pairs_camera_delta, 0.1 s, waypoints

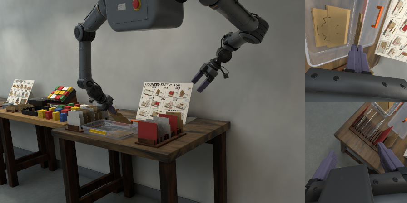R 233 -86 1716, -61 73 30, -16 -48 86, 94. L -242 66 2046, 48 60 64, 43 -80 42, 0. Base. Camera 1398, -6 -98 -19

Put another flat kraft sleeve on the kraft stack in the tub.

R: position x=+0 y=-1 z=+0 | L: position x=+2 y=+29 z=+6 rotation rx=+0.0 ry=-0.2 rz=+0.3 | base forward=+0 left=+0 turn_left=+0.0
